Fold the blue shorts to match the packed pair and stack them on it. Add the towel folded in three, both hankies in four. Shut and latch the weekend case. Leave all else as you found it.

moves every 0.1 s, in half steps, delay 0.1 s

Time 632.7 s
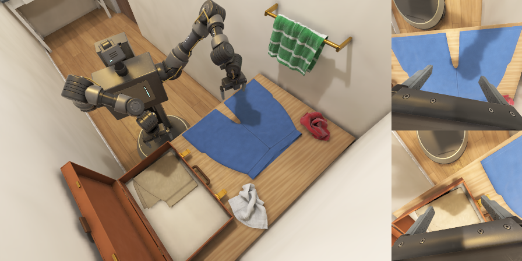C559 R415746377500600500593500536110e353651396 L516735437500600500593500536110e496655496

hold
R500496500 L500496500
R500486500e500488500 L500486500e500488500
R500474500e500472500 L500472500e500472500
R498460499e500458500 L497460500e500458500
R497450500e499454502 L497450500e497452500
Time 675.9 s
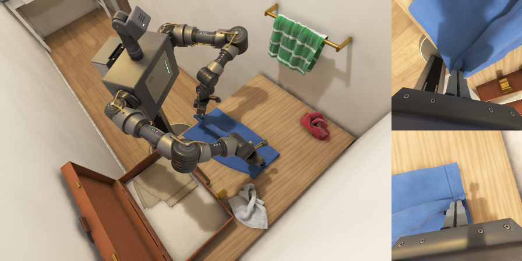C559 R543770352542590508558480421003e461679328 L465762422474596490491488401003e524676472

hold
hold
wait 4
R498500499 L497502497502502501500
R497504497501500496500 L494508495
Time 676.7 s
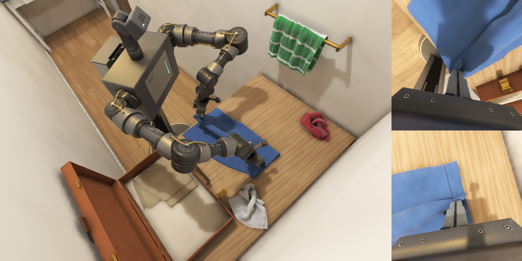C559 R543770352542590508558480421003e461679327 L465762422474596490491487401003e523677471

R492508494502500494500 L487514491501500498500
R489510491505500494500 L482518487503500497500
R488512487506498492500 L479520485504500495500
R488514487508498488500 L479524482504500495500
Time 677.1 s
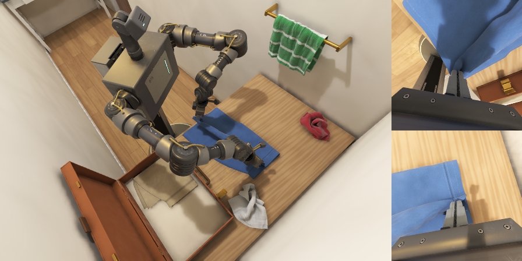C559 R541772351545589510557480421003e459681324 L463764421475596492490489401003e522679467

R485516487508498488500 L476526482504500495500
R485514487509500489500 L474524481
R485514487508500491500 L474524481504500498500
R485512487506500490500 L474524481505502497500
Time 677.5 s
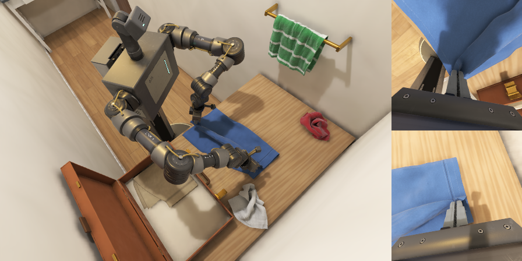C559 R539775349551585515557480420003e453685318 L458769417477597494490492401003e518682459

R483512486506498490500 L474524481
R482512484505498491500 L474524481503500497500
R482512484504500495500 L473524482
R483514486 L472522481
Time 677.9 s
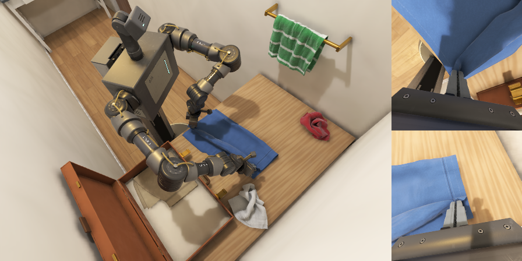C559 R535777346556581520556480420003e447688312 L454774413479598497489495401003e513685451

R483514486 L472522481
R482514484 L472522481
R482512484 L474520481
R485510487 L476516485
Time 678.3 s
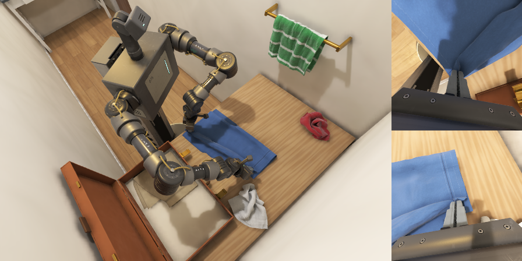C559 R532780343556580520556481420003e443690310 L448779409480598497489495401003e508690445

R489506488 L481512489e483502480
R494504492 L487508494e489502488
R498502496 L493504496
hold
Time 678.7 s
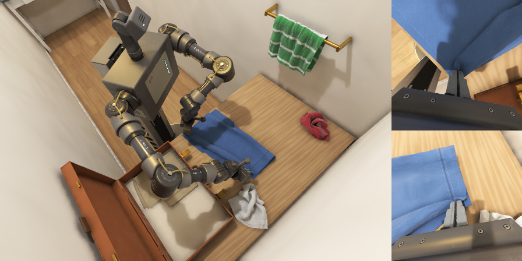C559 R529782341556580520556481420003e441691308 L445782407480598497489495401003e505691441

hold
hold
R506494505 L503494505
R512490510496500502500 L509486511
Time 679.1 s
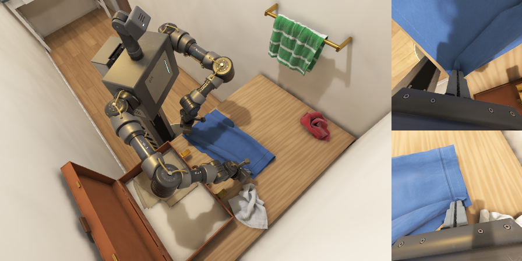C559 R529782341556580520556481420003e441691308 L445782406480598497489495401003e504692441

R521484515495500503500 L520476517497502503500
R529478522495502506500 L527470523
R535472527494502508500 L536462528496500505500
R537468531492502509500 L539458531496500505500
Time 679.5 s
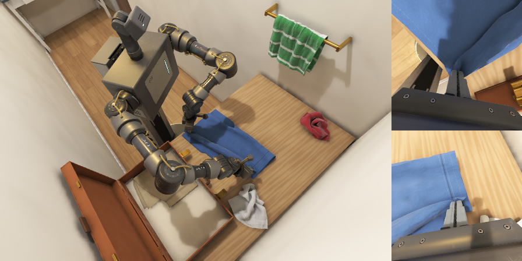C559 R533779344554582518557481420003e445689311 L449777409479598496489493401003e508689445

R536468528491502511500 L542456533496500505500
R536468528491502511500 L541456532496500505500
R534470528491502511500 L541456532496500505500
R530470526492502509500 L539456531496500505500
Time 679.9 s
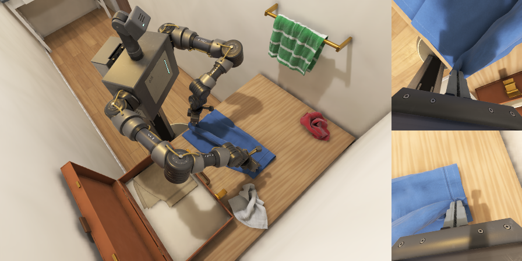C559 R539774349549586514557480420003e454683319 L456770415477597493489490401003e517683457

R529472525492502509500 L541456532
R527470520494502508500 L541456532497500503500
R526472522 L541456532
R524472518500500503500 L540456534
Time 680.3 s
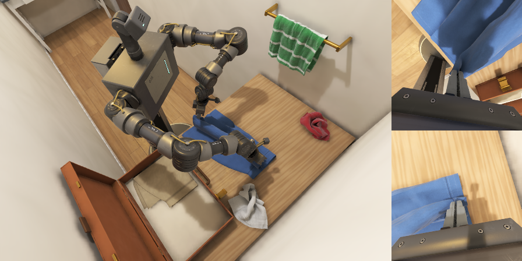C559 R545767354542590509558480421003e462679328 L466760422474596490490487401003e523676470

R523472519 L540454534500500497500e512452554
R523472517 L539454531e510450556
R521474518501500498500 L538456532
R520474517 L540456534500500500500
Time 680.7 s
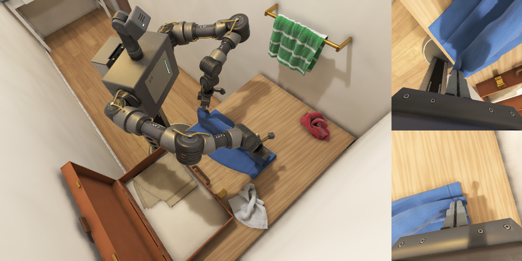C559 R550762358542590509558482421003e466676334 L474751428475596490490487401003e526667481

R520474517503498500500 L541456535
R523474517 L542456533498500499500
R523474517 L541458535
R523474519502500501500 L542460533
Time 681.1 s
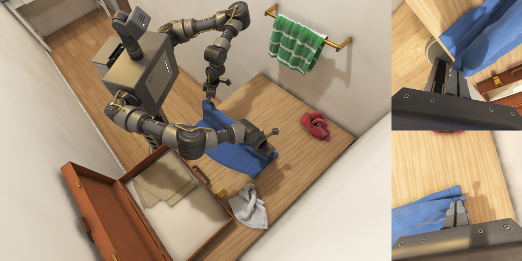C559 R554757361542590511559483421003e468674338 L481743434476596489490486401003e527660494

R524474521 L543462536500500497500
R525476524502500501500 L544462535
R526476522 L544462538
R526476522503500500500 L545464536498498499500
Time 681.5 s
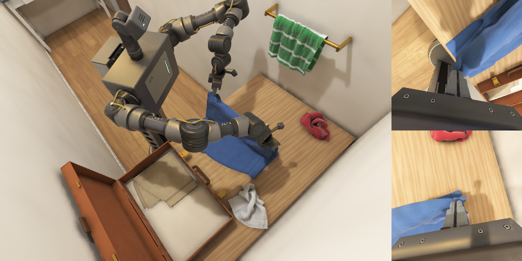C559 R559752366541591512559484421003e471672344 L491734442477597489490486402003e526655506

R524478521 L540468534
R521482518 L535474530e489482543
R515486513 L527480523e490482531
R511490509 L520486514
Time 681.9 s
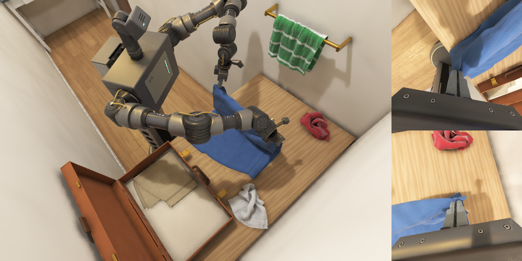C559 R564748370540590514559486421003e474671352 L499728448478597488490485402003e524651517

L509492508
hold
R500500500
hold
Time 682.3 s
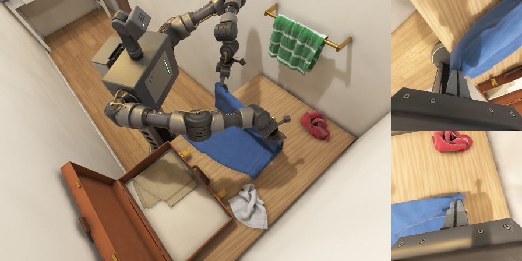C559 R565747370541590513559485421003e475671354 L501727450478597488490486402003e523650519

hold
R497502497 L495502496
R492504494 L488506492
R488508490 L479510485
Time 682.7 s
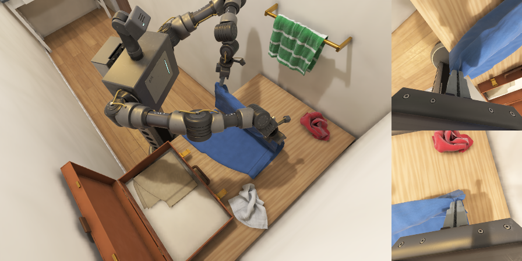C559 R565747370541590513559485421003e475671354 L500727450478597488490486402003e524650519

R485510484 L473514480
R481514482 L467518477
R477516481498500499500 L465520476
R477518481 L462524473500500503500
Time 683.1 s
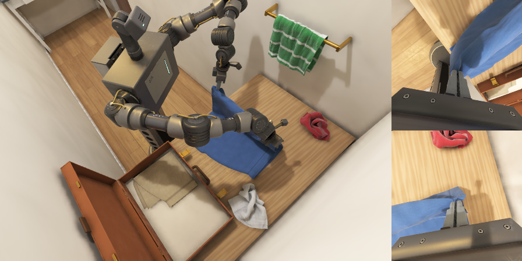C559 R562750367541590513559485421003e473672349 L495730446478597488490486401003e525651514

R479518482 L462524473
R479520482497500500500 L464526475
R480520483 L468528476502502501500
R479520485 L468530476
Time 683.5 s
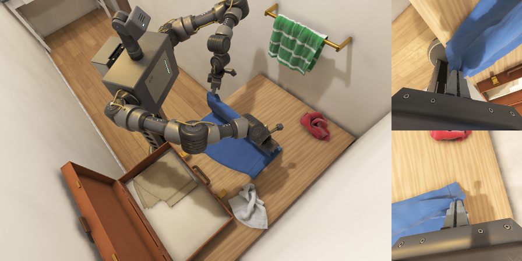C559 R558753364541590512559484421003e470672343 L489735441477597488491486401003e526655506

R482520484498500499500 L468532476
R480522483 L468532476499500502500
R480522483e488500480 L468534476
R480520486498502499500e488502480 L471534475500500503500
